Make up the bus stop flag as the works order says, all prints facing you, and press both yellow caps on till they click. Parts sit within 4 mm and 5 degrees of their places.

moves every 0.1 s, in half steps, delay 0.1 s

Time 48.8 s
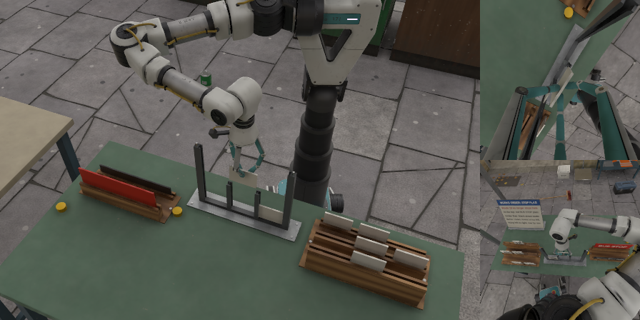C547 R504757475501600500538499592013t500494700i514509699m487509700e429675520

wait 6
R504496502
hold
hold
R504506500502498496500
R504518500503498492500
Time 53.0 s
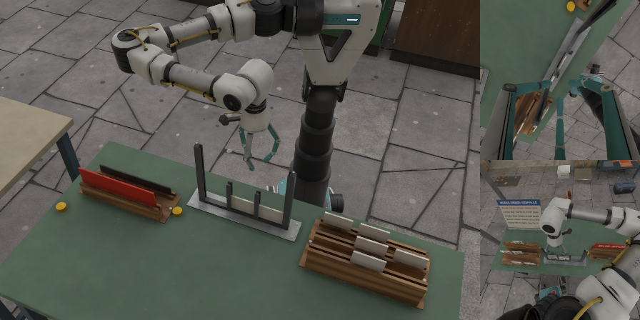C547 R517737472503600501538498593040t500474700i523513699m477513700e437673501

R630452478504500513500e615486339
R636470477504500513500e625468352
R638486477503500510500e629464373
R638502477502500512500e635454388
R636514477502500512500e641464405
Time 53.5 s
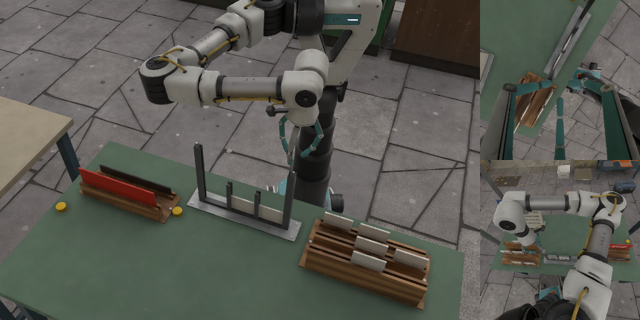C547 R545729467494600505538498593040t500474700i523513699m477513700e466667468

R632532478502500512500
R624550479502498512500
R609576483
R591594485
R568610490
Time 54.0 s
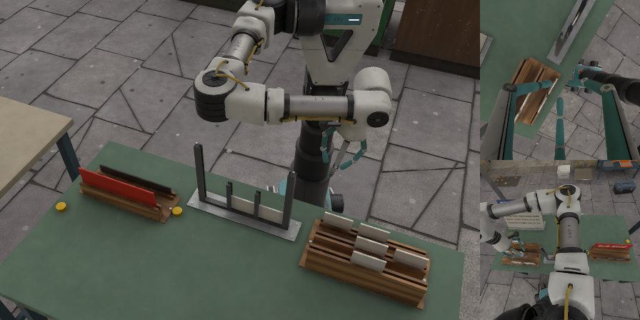C547 R573741462484598507537499593040t500474700i523513699m477513700e496670454

R549620494
R531628496
R518632498
R508634501
R504632502
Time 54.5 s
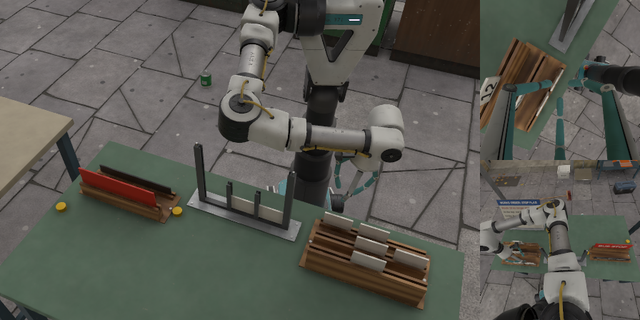C547 R580769460484599507537499593040t500474700i523513699m477513700e503685454

R502618502
R502600502
R502574502
R502554502
R502530502
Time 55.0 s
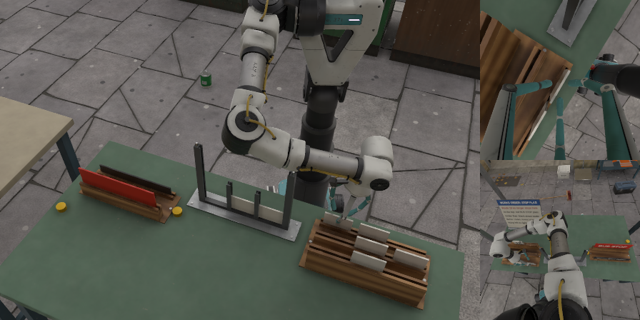C547 R580789461485599507537499593040t500474700i523513699m477513700e505696457

hold
hold
hold
Rt500512500i490495500m510494500
Rt500510501
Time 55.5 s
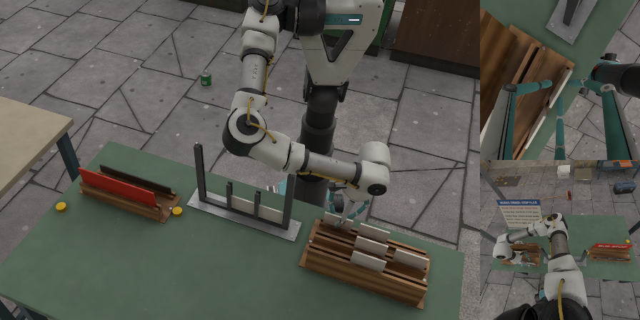C547 R580792461485599507537500593036t500476700i521512699m479512700e505697457

Rt500511501
Rt500511500
Rt500509499
hold
Rt500504499
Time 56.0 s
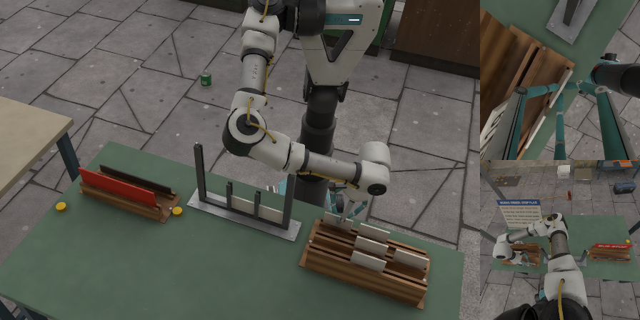C547 R580792461485599506537500593014t500492700i513509699m487508700e505697457

Rt500506498i500498501
Rt500507497i501497500
Rt500507497i501495500m500498499
Rt500507497i500494499m500496499
Ri500493499m500495499
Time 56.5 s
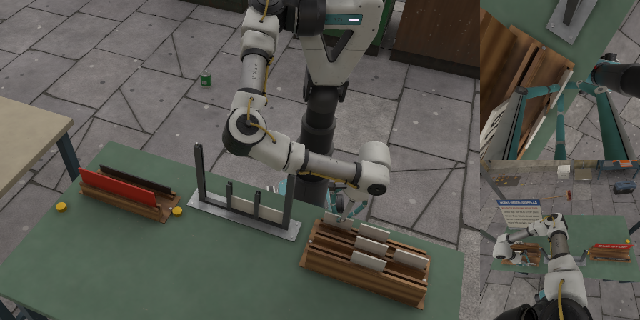C547 R580792461485599506537500593013t500494699i514509700m487509699e505697457

hold
R502494502
R502476502e499482494
R500452502
R498422502
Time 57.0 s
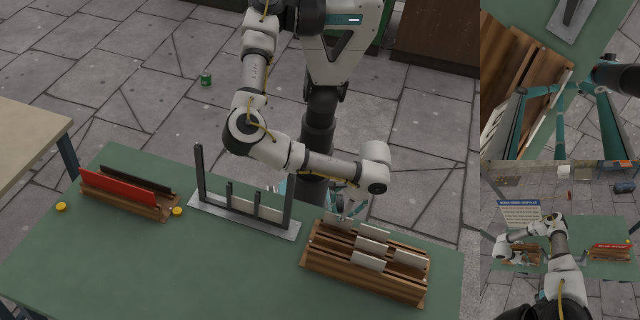C547 R580787461485599506537500593013t500493699i514508700m487508699e505694457

R490402503
R475386509
R460380513
R445378517502502502500
R433382520
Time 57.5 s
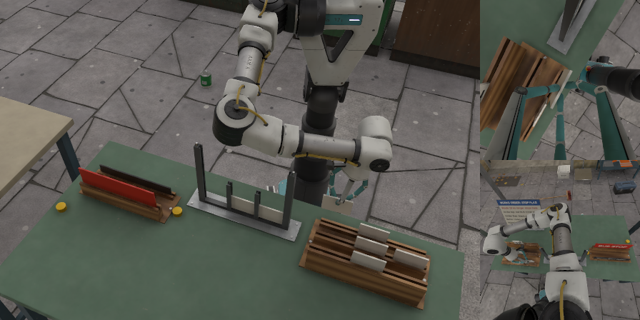C547 R573766462485599506537500593013t500493699i514508700m487508699e496682455

R425388523
R418394524502500500500
R414398524
R408400523
R406404524502500502500
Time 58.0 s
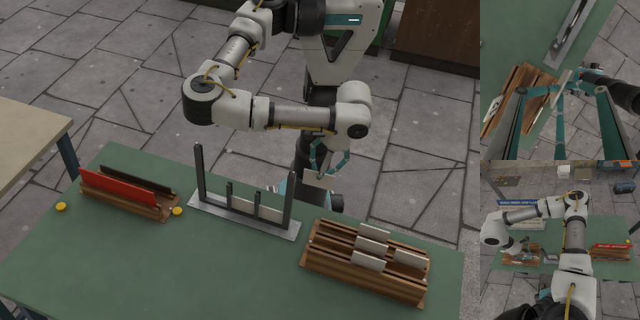C547 R553740467486599507538499593013t500493699i514508700m487508699e477670461

R404408526
R400412528504500502500
R396416527
R392420527e397438596
R390428528e398442608
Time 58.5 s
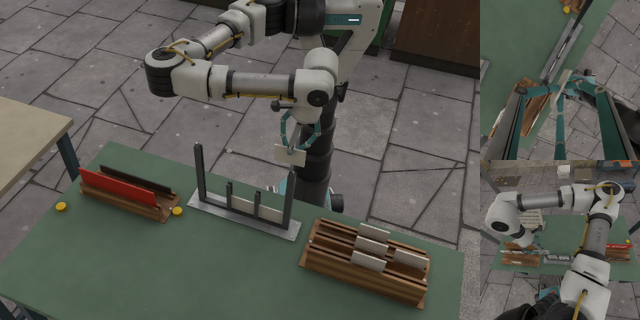C547 R532724472485599508538498593013t500493699i514507700m487508699e456660476

R388434528502502500500e400458620
R383444532
R379456531
R375470533
R373490532502500502500
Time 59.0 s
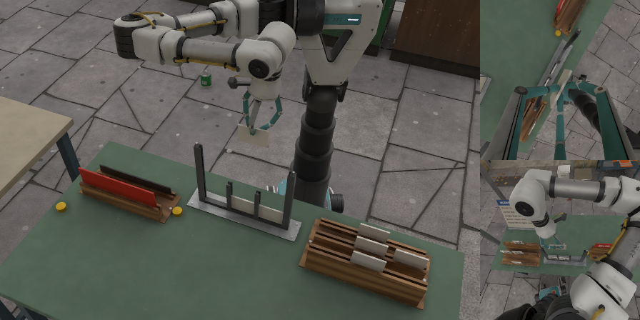C547 R503712479486599509539497592013t500493699i514507700m487508699e435655504

R377510531
R394538529
R416556524502500502500
R450560516
R477550507
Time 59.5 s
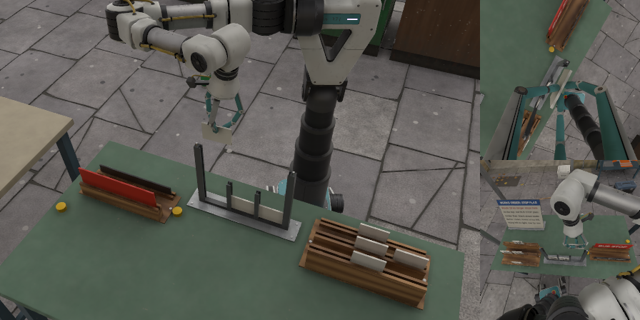C547 R484721484486598510539496592013t500493699i514507700m487508699e426662531

R498530502
hold
hold
hold
hold
R504506500502504500500
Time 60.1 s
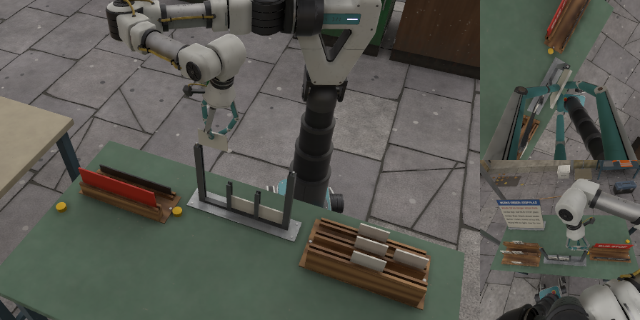C547 R483725484485598510539496592013t500493699i514507700m487508699e426663532

R506514501502508502500
R506522501
R506526501
R504540502
R502558502
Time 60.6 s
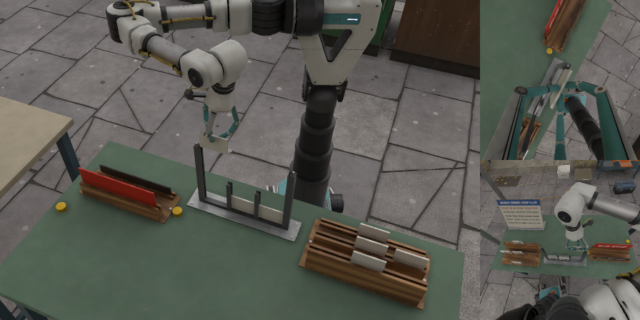C547 R483730483485598512542496591013t500493699i514507700m487508699e426664531

R502578502
R502590502
R502596502
R502594502
R504578502
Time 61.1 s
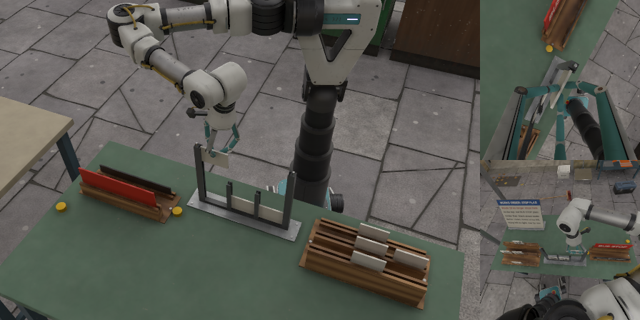C547 R483747484485598512542495591013t500493699i514507700m487508699e426667530

R504556502
R504528500
hold
R504500502
hold
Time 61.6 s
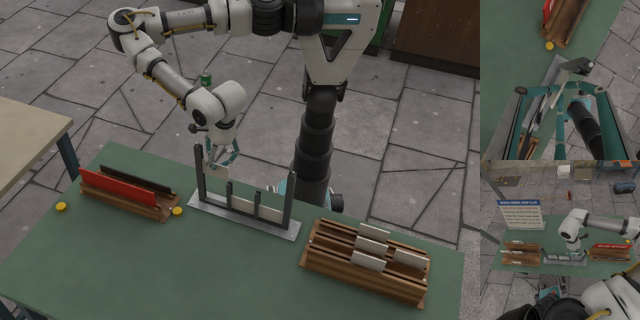C547 R483757483485598512542496591013t500493699i514507700m487508699e427669529

hold
R502498502
hold
R500506502500500498500
R500514504
R500524504
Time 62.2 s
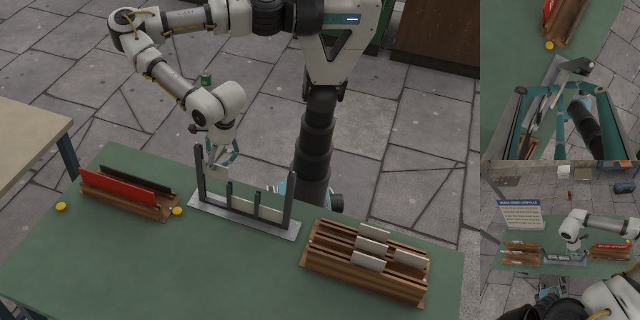C547 R483759484486598512542495591013t500493699i514507700m487508699e427669530

R502534502
R502558500e501506490
R504582502e504512482
R502602502e505514474
R502606502e507526475
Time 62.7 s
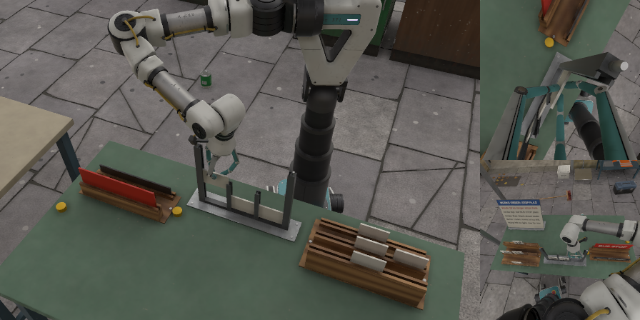C547 R483775484486598512542495591013t500493699i514507700m487508699e427671526

R502592502e507526479
R502572502e506520483
R502548502
R504534502
R504518502
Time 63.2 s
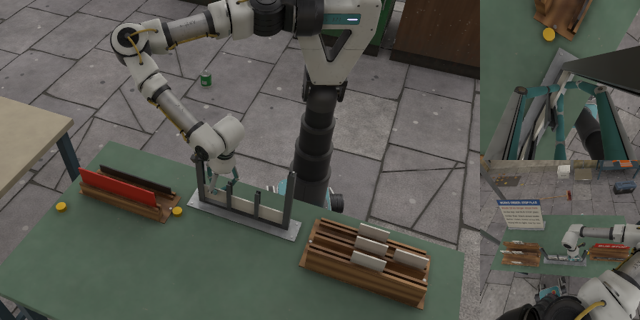C547 R483789484486598512542495591013t500493699i514507700m487508699e429675520

hold
R502500502
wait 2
R502496502t500501500i499500500m500499500
R502494500t500499500i500499500m500499500
R502492500i501500500m499500500
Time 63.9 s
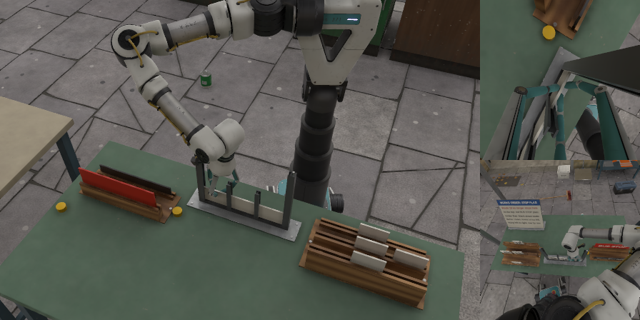C547 R483790484486598512542495591014t500492700i514508700m487509699e429676520

R502488500t500499500i502500500m498501500
R502470502t500499500i503501500m497501500
R504444502t500498500i503501500m497502500
R504408502t500488500i507504500m493504500
R508382501t500484500i509506500m490505500
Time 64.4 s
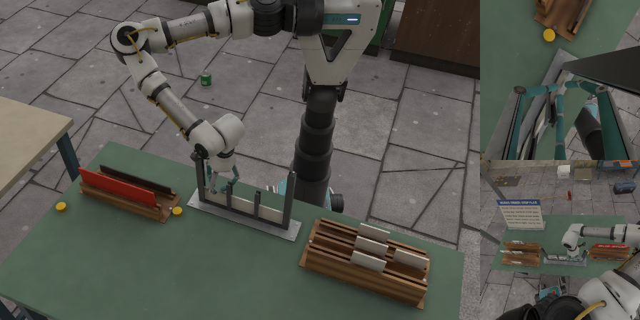C547 R483779484486598511542495591028t500483700i520511700m481512700e428673523

R512366498i506504500m492504500
R523362497i501501500m497501500
R535366492m502499500
R550370488
R567380482e514476439
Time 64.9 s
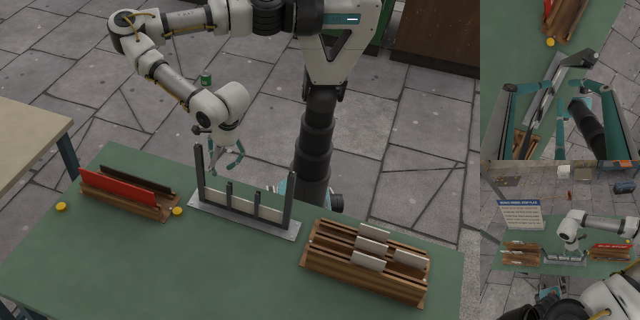C547 R488753482486598511542496591040t500474700i523513700m477514699e428668525

R583390478500500500500e525470414
R598404476498500498500
R610420474497500494500
R619438471495498491500
R625454469495498489500
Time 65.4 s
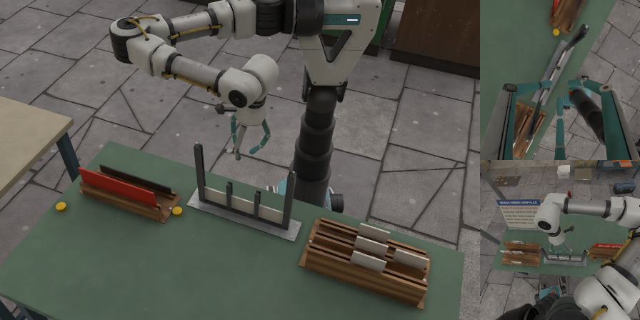C547 R509733476489599509541496591039t500474700i523513700m477513699e436662502

R631468466495498491500
R635478467495498491500e580486391
R635488467495498491500e585490398
R635494467495500491500e590492407
R635498467495500491500e596496413
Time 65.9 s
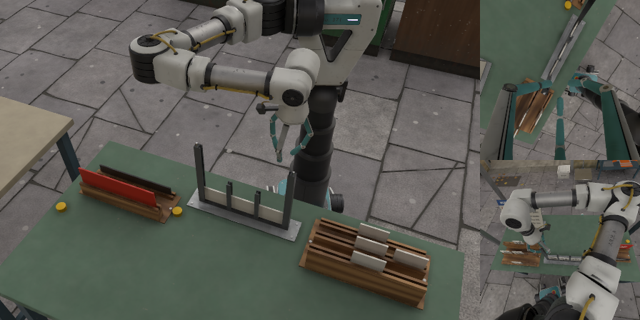C547 R538728468494600506540497592039t500474700i523513700m477513699e455659477

R635498467495500493500
R635498467495498491500
R633502468495498491500
R631510466493498491500
R631522466493498491500
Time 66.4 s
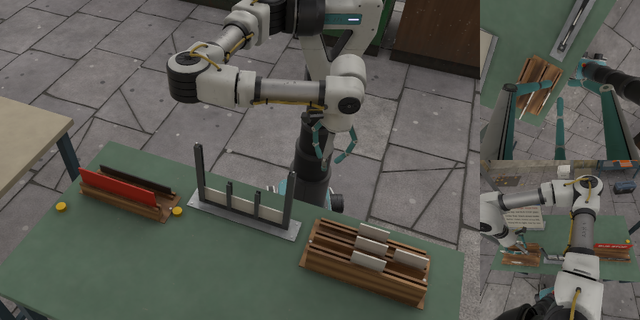C547 R567729460499600503539498592039t500474700i523513700m477513699e480659460

R627536470491498489500
R623552471491498489500
R610570474493500491500e584536474
R602586475
R585602478
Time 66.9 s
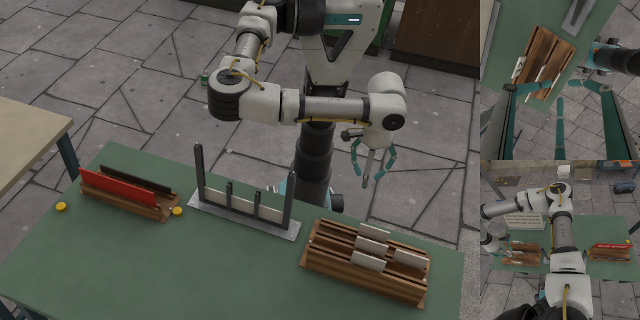C547 R593742453505600499538499592039t500474700i523513700m477513699e501665452

R571614483
R552624490
R537632493
R525634497
R514634498
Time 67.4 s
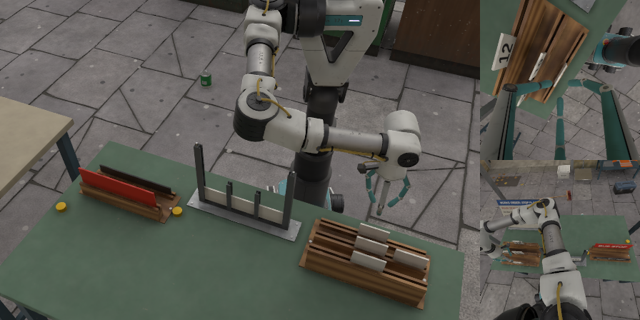C547 R604769450505600498538499592039t500474700i523513700m477513699e513681452

R506622501
R502604502
R501578504
R501556504
R502530502
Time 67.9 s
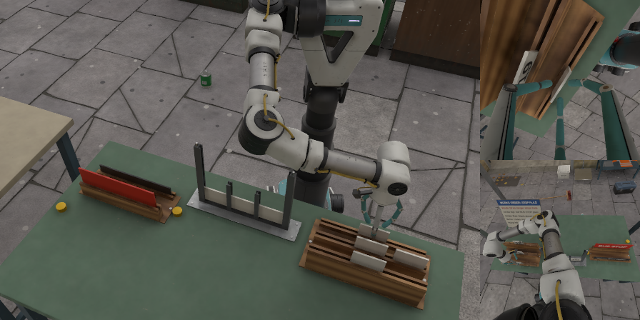C547 R605790450506600498538500592039t500474700i523513700m477513699e516693455

hold
hold
hold
Rt500512500i491495499m509494500
Rt500510501
Rt500511501
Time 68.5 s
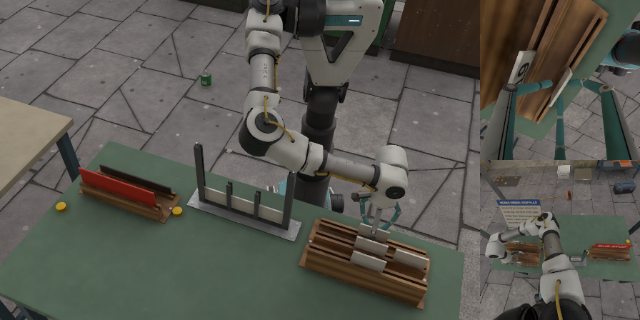C547 R605792450506600498538500592028t500481700i518510700m482511700e516694455

Rt500510499
Rt500509499
hold
Rt500504499
Rt500506499i499498501m501499500
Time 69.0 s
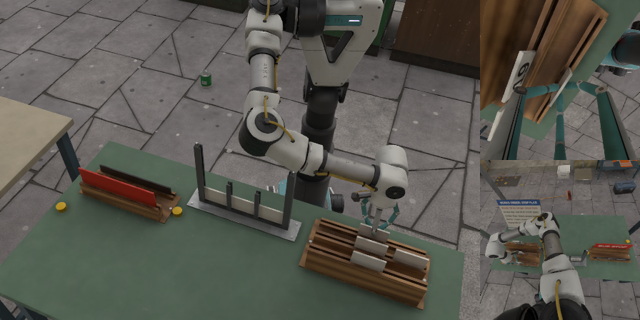C547 R605792450506600498538500592014t500492700i514509699m486508700e516694455

Rt500507498i498497501m501498500
Rt500508498
Rt500507497i497495500m502496499
Ri497494499m502495499
hold
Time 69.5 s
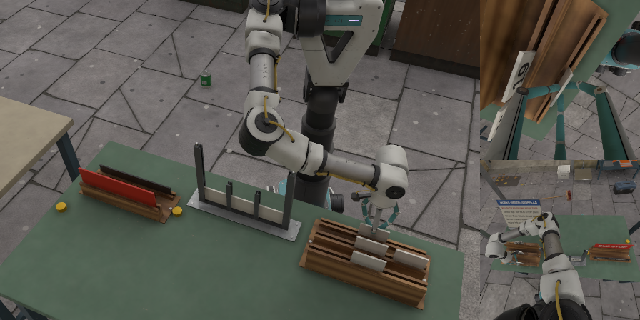C547 R605792450506600498538500592013t500494700i513509701m486509700e516694455

hold
hold
R502476502
R502450502
R494418501e481450490
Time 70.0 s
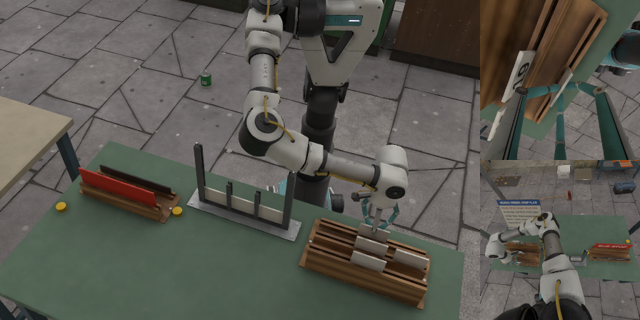C547 R605789450506600498538500592012t500494700i513508701m487509700e515692454

R483400504
R463386509
R444384515
R429382517502500500500
R421386518
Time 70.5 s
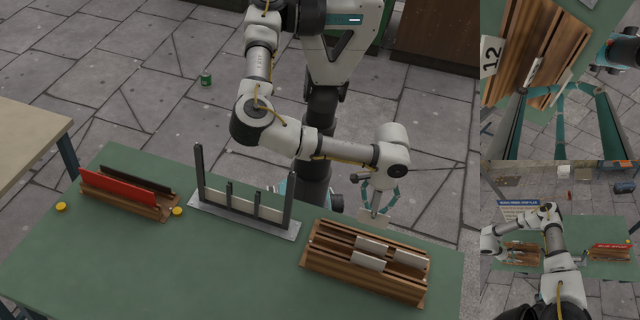C547 R596766452506600498538500592012t500494700i513508701m487509700e504678453

R419388518
R415390520
R415392520
R413392521502498500500e405438536
R409396521
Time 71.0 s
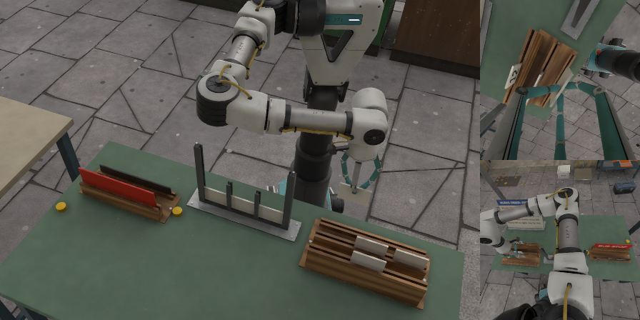C547 R579744455507600498538499592012t500494700i513508701m487509700e484665458

R409396521
R404402522502500502500
R402404522
R396412523504500502500
R388424524
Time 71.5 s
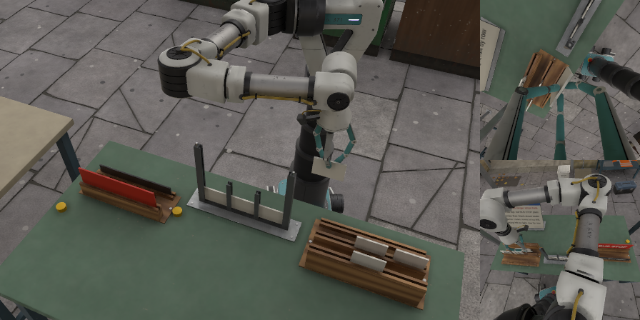C547 R558723459507600499537499593012t500494700i513508701m487509700e463655471

R380446527
R376474527
R388512526
R407544521
R444556513
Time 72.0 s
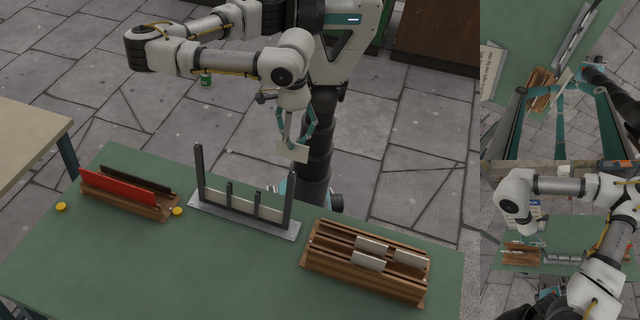C547 R532716465507600500537498593012t500494700i513508701m487509700e442657492

R475550507e473518539
R496530503
hold
hold
hold
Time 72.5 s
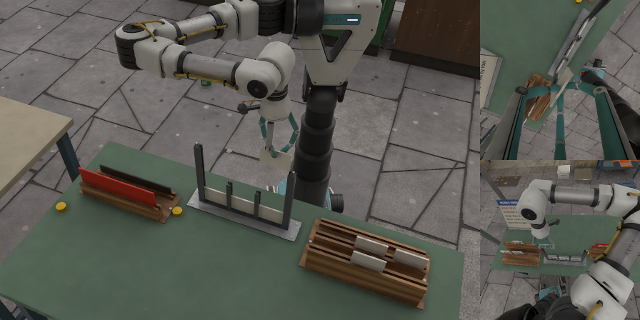C547 R526724466506600500537498593012t500494700i513508701m487509700e440660496

R502506500506500499500
R502516500510502497500
R502524500510502497500
R502526500
R502540502
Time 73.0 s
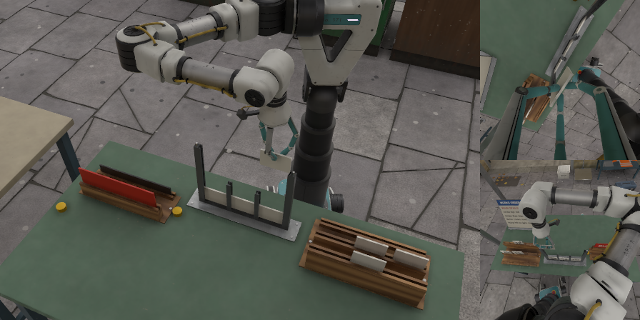C547 R526728466507600505538492592012t500494700i513508701m487509700e440662495

R502558502
R502578502
R502592502
R504598502
R504594502
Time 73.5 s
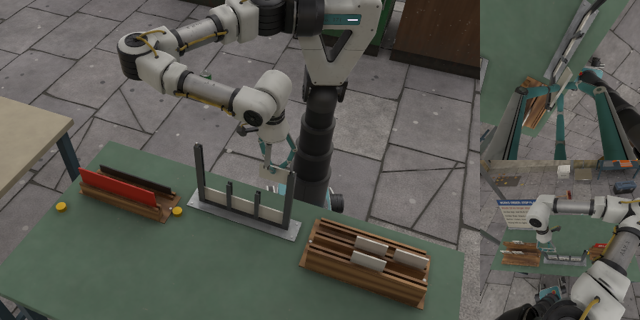C547 R526747466508600506538492592012t500494700i513508701m487509700e440669496

R504576502
R502556502e497514506
R502530502e497506506
hold
hold
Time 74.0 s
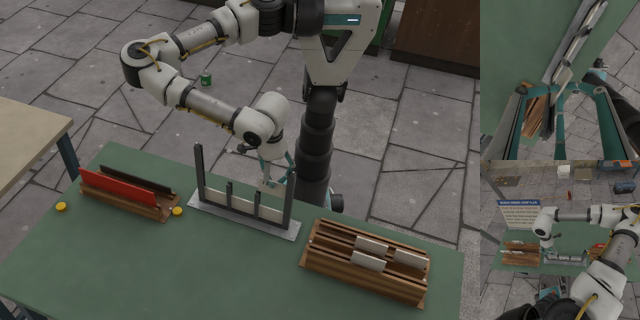C547 R526757466508600505538492592012t500494700i513508701m487509700e440673495

hold
R502506502
R504514502
R504524502
R504528502
R502544502
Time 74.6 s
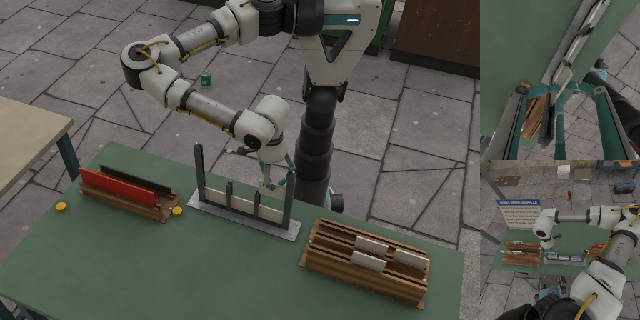C547 R527761466508600505538492592012t500494700i513508701m487509700e441674495

R502558502
R502560502
R502550500
R502536502
R503528504
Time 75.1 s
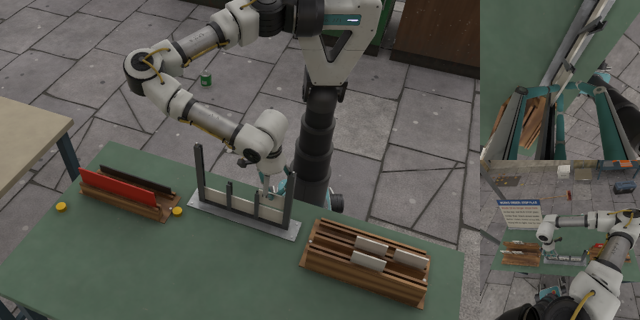C547 R526773466508600505538492592012t500494700i513508701m487509700e442679494

R502516502
hold
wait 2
Rt500500499i500500499m500499500
R504496502t500500499
R504494502t500499500i501500500m499500500
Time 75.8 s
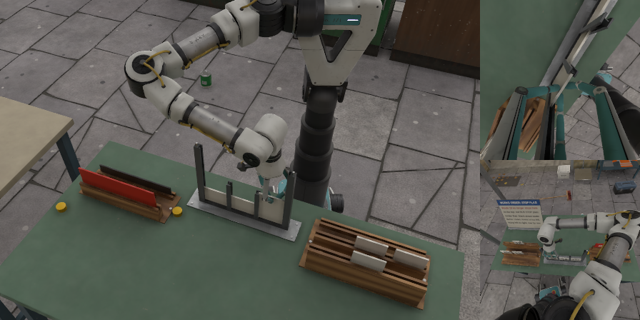C547 R526775466508600505538492592014t500492699i513509700m487509700e442680494

R504488502i501500500m499501500
R502472502t500499501i502501501m498501500
R502450502t500498500i503501500m497501500e491476509
R502418502t500493500i505502500m495502500e484460512
R502390502t500487499i507504499m491505499
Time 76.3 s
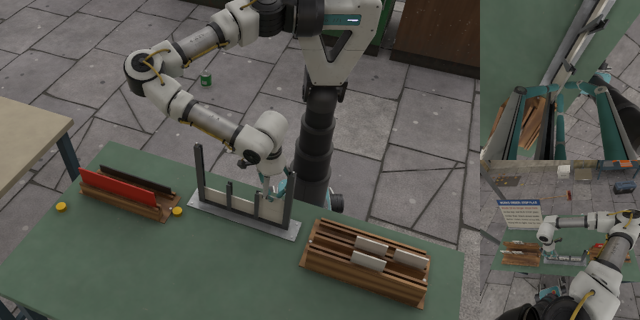C547 R526769466508600505538492592019t500490700i516510701m484510700e441677495

R502372500t500485500i508504499m490505500
R502364502i504502499m494503500
R504364502m499500500
R504364500m502498500
R510366497m503498500e500446496
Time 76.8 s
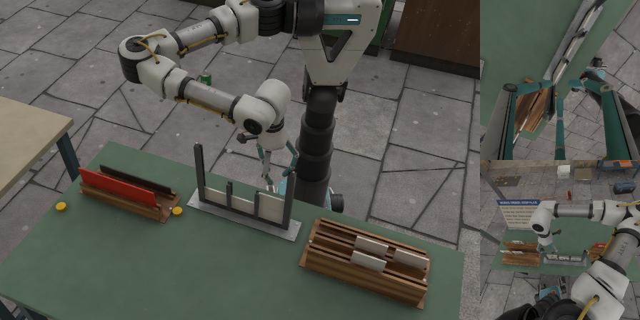C547 R526742466508600505538493592042t500474700i523513700m475515700e440666496

R520372488
R546404468
R573444445500500502500
R594494427498498504500
R601528422
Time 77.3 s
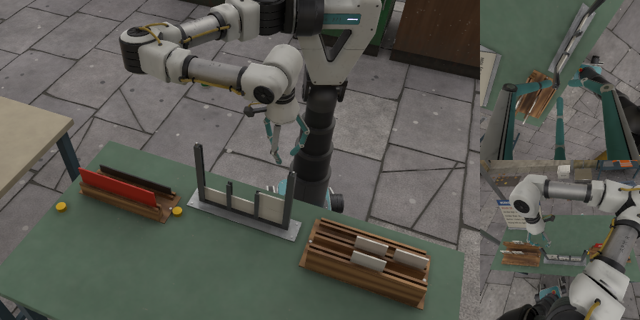C547 R535721459507600505538493592040t500474700i523513700m477513700e450658483

R598548424498500504500
R596554425496500503500
R596554425496500503500e589518431
R598554426496500503500e595516435
R598554426
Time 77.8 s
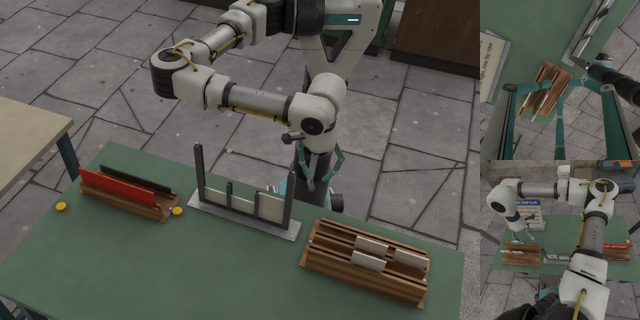C547 R555731442504600504538495593040t500474700i523513700m477513700e471661465

R596554425496500503500
R596554423
R596554425496500503500
R594560427494500503500
R589568433494500503500
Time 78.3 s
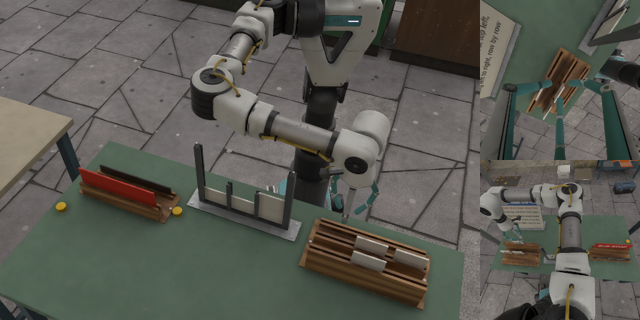C547 R578745423501600502538498593040t500474700i523513700m477513700e495667454

R576586443
R560600455
R538602472
R520590486
R507570495
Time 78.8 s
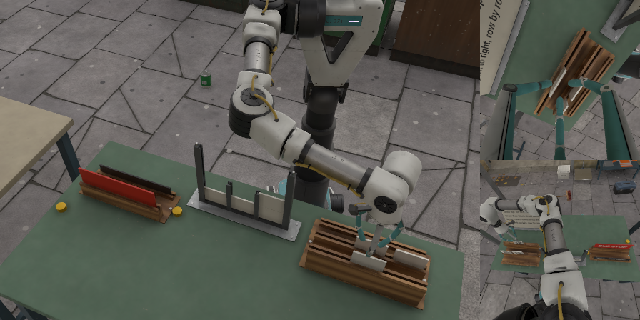C547 R590765414500600501538499593040t500474700i523513700m477513700e511678452

R502552500
R502530502
hold
hold
hold
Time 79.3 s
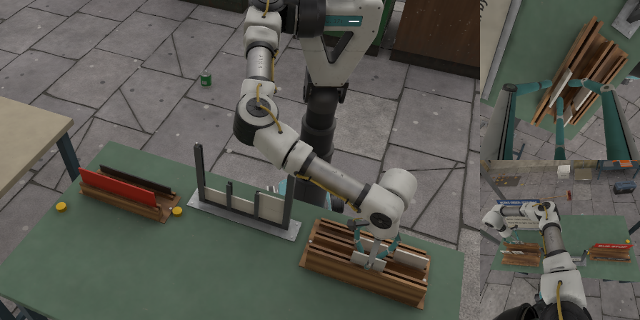C547 R590772413500600500538500593040t500474700i523513700m477513700e512682452

hold
hold
Rt500510501i490494500m509495500
hold
Rt500511501
Rt500512499
